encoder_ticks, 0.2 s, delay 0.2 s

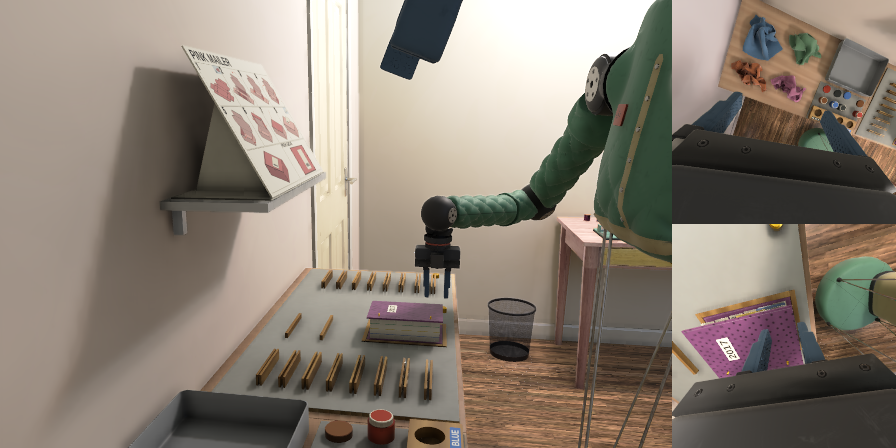R joints 4 54 -31 132 46 -96 -33, 465 -297 110, 0 0 -100, -99 10 0, 38. L joints 33 111 -29 105 105 -70 7, 586 761 605, 36 2 -93, 4 -100 0, 110. Torso joints 870. Base. Camera 599 1050 573, 9 -97 -21, -100 -9 -1
2088,2660,1690,3547,2573,952,1667,38,2422,3306,1720,3238,3245,1255,2129,110,870,0,0,2048

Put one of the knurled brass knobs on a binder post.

1964,2781,1768,3517,2613,1098,1610,38,2420,3304,1722,3236,3244,1254,2128,110,869,0,0,2048
